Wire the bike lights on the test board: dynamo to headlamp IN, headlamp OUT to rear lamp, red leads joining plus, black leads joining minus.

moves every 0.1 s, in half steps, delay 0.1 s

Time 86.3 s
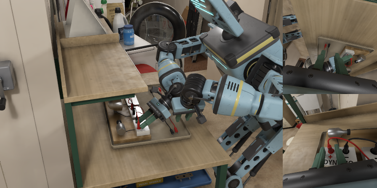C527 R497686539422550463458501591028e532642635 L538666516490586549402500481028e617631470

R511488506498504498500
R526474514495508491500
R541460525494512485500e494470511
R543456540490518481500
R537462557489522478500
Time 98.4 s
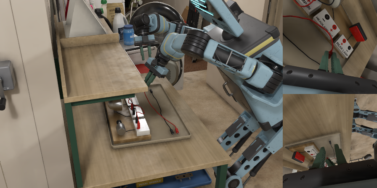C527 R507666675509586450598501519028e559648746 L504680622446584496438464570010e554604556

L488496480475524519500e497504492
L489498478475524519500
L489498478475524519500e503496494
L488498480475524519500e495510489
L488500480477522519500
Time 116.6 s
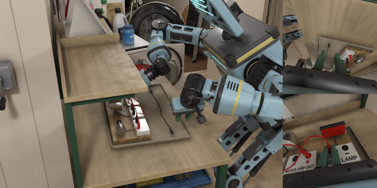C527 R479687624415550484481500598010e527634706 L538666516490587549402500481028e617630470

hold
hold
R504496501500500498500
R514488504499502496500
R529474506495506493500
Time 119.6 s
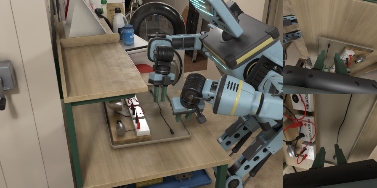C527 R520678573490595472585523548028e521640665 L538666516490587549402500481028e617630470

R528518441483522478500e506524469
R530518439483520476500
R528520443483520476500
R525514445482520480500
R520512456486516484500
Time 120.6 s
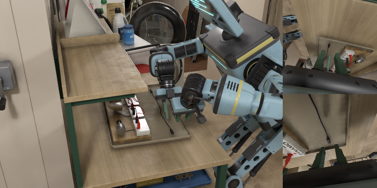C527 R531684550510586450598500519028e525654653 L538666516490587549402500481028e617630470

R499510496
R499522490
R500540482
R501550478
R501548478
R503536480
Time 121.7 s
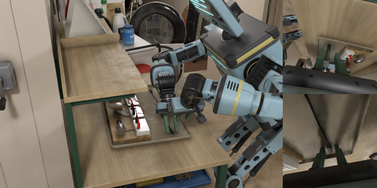C527 R532698544509586450598500519028e528661648 L538666516490587549402500481028e617630470

hold
hold
hold
hold
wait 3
R498490502502500500500e498484500
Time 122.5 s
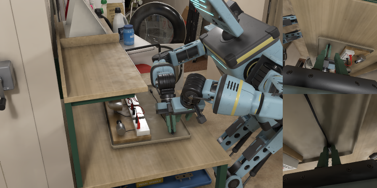C527 R532698543510586450598500519010e528661648 L538666516490587549402500481028e617630470

R497476506503498504500
R490458513507490511500
R485452524512484516500
R478458531516482520500
R475470535515480524500
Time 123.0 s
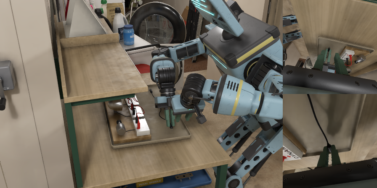C527 R530690546506589455596506526010e527653648 L538666516490587549402500481028e617630470

R475476535517478524500
R475478537517478524500
R475480535517478526500
R473482535517478526500
R475482535517478524500
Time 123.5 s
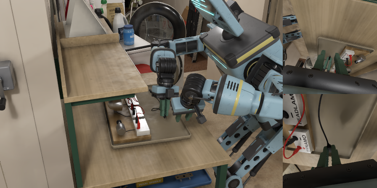C527 R523684556492595469586523546010e525643650 L538666516490587549402500481028e617630470

R477482535517478524500
R477486535517478524500e498462512
R478486533517478524500e498468514
R478486533517478524500e498474514
R480490534517478524500e498476516
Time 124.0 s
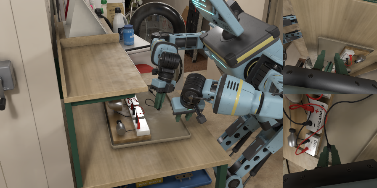C527 R517679565474594480567533567010e524634653 L538666516490587549402500481028e617630470

R480488534517478526500e498470518
R480490534517478526500
R480490532517478524500
R480498534517480524500
R482496532517480524500
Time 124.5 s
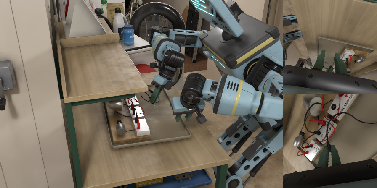C527 R511677574455588487543534584010e524628658 L538666516490587549402500481028e617630470

R482496534517478524500
R482496534517478524500
R484500532515478524500
R484502532517478524500
R483502534517478524500
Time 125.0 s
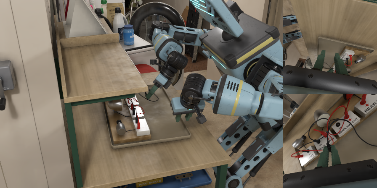C527 R506676583437577489517528594010e524623664 L538666516490587549402500481028e617630470

R483502534517478524500
R484504532517478526500
R484508532517478526500
R486508532515478524500
R486508532515480522500e503486525
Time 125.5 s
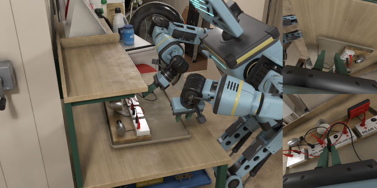C527 R502678592423562485492514599010e524620671 L538666516490587549402500481028e617630470

R488508529514482520500
R491506519510488515500
R494504513505492509500
R497502506501496504500
hold
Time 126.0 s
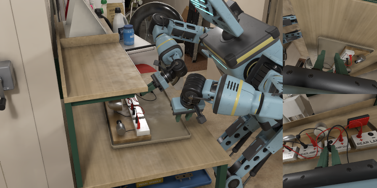C527 R499679598416550479476501597010e524618677 L538666516490587549402500481028e617630470

hold
hold
hold
hold
hold
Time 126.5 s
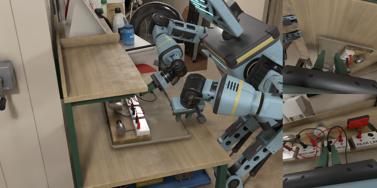C527 R499679598416550479476501597010e524619677 L538666516490587549402500481028e617630470

hold
hold
hold
hold
hold
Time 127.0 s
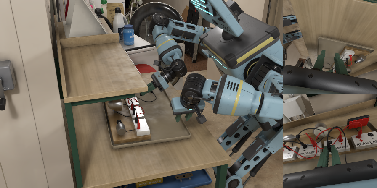C527 R499679598416550479476501597010e524619677 L538666516490587549402500481028e617630470

hold
hold
R490500499
R476502495
R459504491
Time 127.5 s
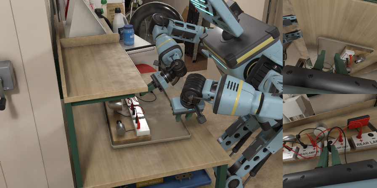C527 R498679598416550479476501597010e524619677 L538666516490587549402500481028e617630470

R449504487
R449506487
R459510491
R476514495
R492514497
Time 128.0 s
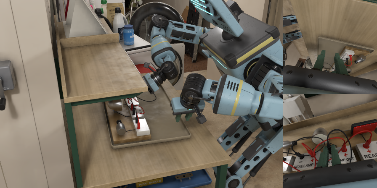C527 R486681595416550479476501597010e523621677 L538666516490587549402500481028e617630470

R500514500
R500512500
R500510500
R500508500
hold
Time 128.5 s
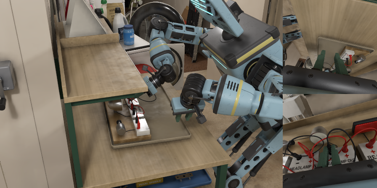C527 R485684595416550479476501597010e523624676 L538666516490587549402500481028e617630470

hold
hold
hold
hold
hold
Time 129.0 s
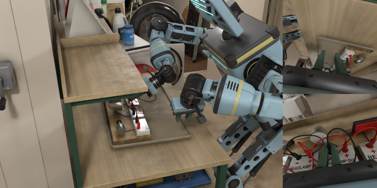C527 R485685595416549479476501597010e523624676 L538666516490587549402500481028e617630470

R502508500
R502512500
R502516500502500496500
R500520500
R502522500
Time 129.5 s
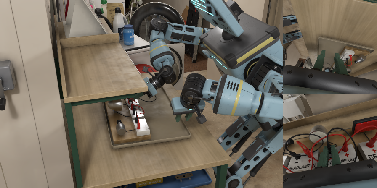C527 R485686595415549479476500597010e523625676 L538666516490587549402500481028e617630470

R502528500501500494500
R500530500
R502528500
R502526500
hold
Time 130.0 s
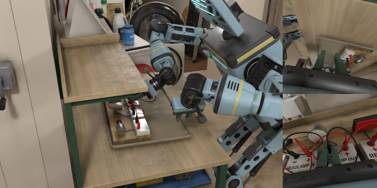C527 R485687595415549479476500597010e522626675 L538666516490587549402500481028e617630470

R500520500e500498498
R500512500
R500506500503498494500
R500500500500498498500
R500498500
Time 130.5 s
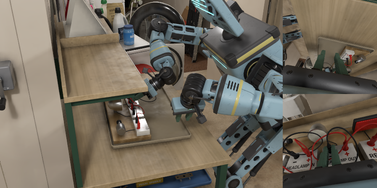C527 R485687595416550479476500597010e523625675 L538666516490587549402500481028e617630470

hold
hold
hold
R500498500500500500510
R500498500500500500506
R502498500
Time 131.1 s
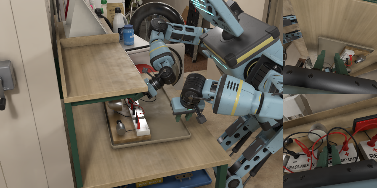C527 R485687595416550478475501597018e523625676 L538666516490587549402500481028e617630470

R510494503
R520486505500500502500
R531474508
R542466505499498504500
R546474484497494508500
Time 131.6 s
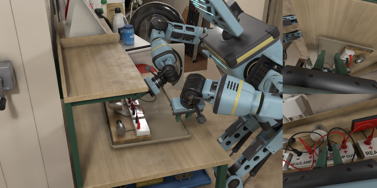C527 R489684596416549478475501597016e523623677 L538666516490587549402500481028e617630470

R544488457496490514500
R534502440496488518500
R523510434496488518500e502514434
R515510447496490514500e503516448
R510506467497494508500e502512468
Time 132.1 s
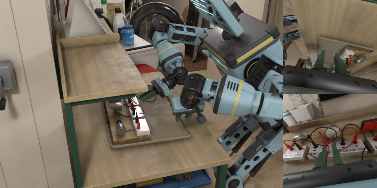C527 R499681585413538470467500594016e524623666 L538666516491587549402500481028e617630470

R504502484498496504500
hold
hold
hold
R493504495
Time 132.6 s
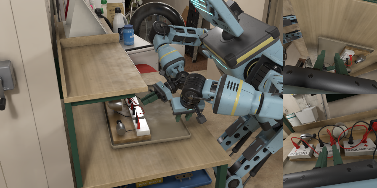C527 R501682581412534466464500593016e524625662 L538666516490587549402500481028e617630470

R483510490
R476518485
R472522482
R477522489
R486518498
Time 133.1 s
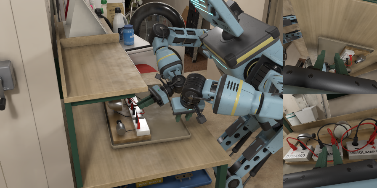C527 R495686577412534466464500593016e524628660 L538666516490587549402500481028e617630470

R489512507
R486506512
R483504510
R483504504
R486504498
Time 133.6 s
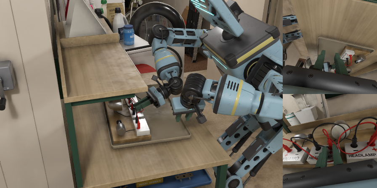C527 R491688579412533466464501593016e523629662 L538666516490587549402500481028e617630470

R490504497
R494504499
hold
R500504500
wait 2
R498502500
R494502497
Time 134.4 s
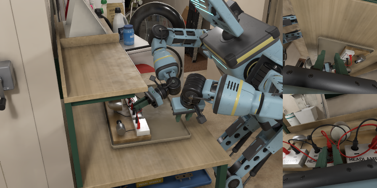C527 R489688578412533466464501593016e523630662 L538666516490587549402500481028e617630470

R490500497
R488500496
R488500496
R489500494
R489500494
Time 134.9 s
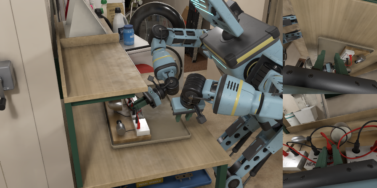C527 R487688578412534466464501593016e523630662 L538666516490587549402500481028e617630470

R489500494
R490502497
R494500497
hold
hold
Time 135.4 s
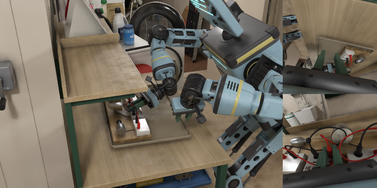C527 R485688577412534466464500593016e523630662 L538666516490587549402500481028e617630470

R500500500502500498500
R502500500503500494500
R502498502503500492500
R504498502503500492500
R504498502503500492500
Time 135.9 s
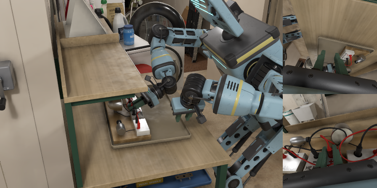C527 R485687577414538467464500593016e523629662 L538666516490587549402500481028e617630470

R504498501503500492500
R502496502503500492500
R502498502503502490500e502486502
R504498502503502490500 Le500500500
R504498501503500492500e501490504
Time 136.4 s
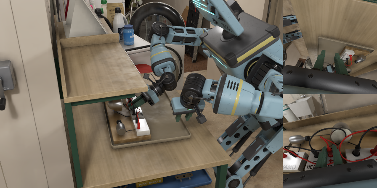C527 R486686577417545468465500594016e523626663 L538665516490587549402500481028e617629470

R504502502503500492500e502492500
R500492500501500496500e502488502
Re500498502
R500502500500500498500
hold
